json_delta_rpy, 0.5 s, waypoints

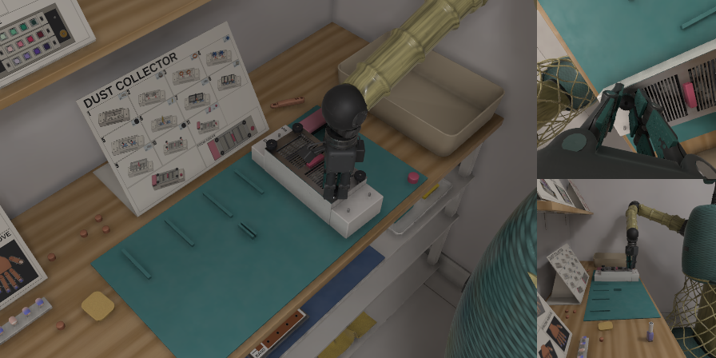R 557 -101 123, 0 0 -100, 69 -72 0, 21. Base. Camera 82 604 1124, 45 -47 -76, -73 -69 0

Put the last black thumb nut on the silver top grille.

{"arm": {"position": {"x": -0.2, "y": -0.1, "z": -13.3}, "grip": 0.00}}
